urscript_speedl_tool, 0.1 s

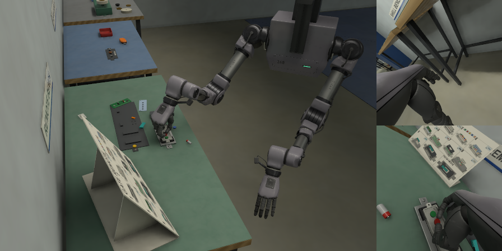R -101 857 1170, 0 100 0, -62 0 -78, 3, tips 16 32 109, 22 56 110, 5 45 65, -12 42 57, -28 39 52. L 316 1077 977, 0 100 0, 40 0 92, 96, tips 15 12 123, 26 -105 124, 5 -106 125, -16 -106 122, -40 -102 103. Base. Camera 1673, 0 57 82, 100 0 0

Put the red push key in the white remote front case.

speedl(in_tool([0.000, 0.000, 0.000, 0.00, 0.00, 0.00]), a=5) # right
rq_move(255) # right
set_thumb([0.002, -0.014, 0.006]) # right
set_index([-0.001, 0.024, 0.012]) # right
set_middle([0.000, 0.000, 0.000]) # right
set_ring([0.000, 0.000, 0.000]) # right
set_little([0.000, 0.000, 0.000]) # right
speedl(in_tool([0.000, 0.000, 0.000, 0.00, 0.00, 0.00]), a=5) # left
rq_move(0) # left
set_thumb([0.000, 0.000, 0.000]) # left
set_index([0.000, 0.000, 0.000]) # left
set_middle([0.000, 0.000, 0.000]) # left
set_ring([0.000, 0.000, 0.000]) # left
set_little([0.000, 0.000, 0.000]) # left
set_base([0.000, 0.000, 0.00])
